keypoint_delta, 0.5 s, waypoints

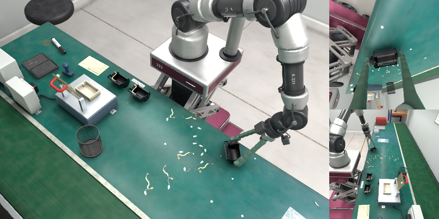R 281 949 572, -53 85 0, 1 0 -100, 83. Camera 982, 2 78 63, 100 -2 0

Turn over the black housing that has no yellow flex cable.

R499501500500500513501502487
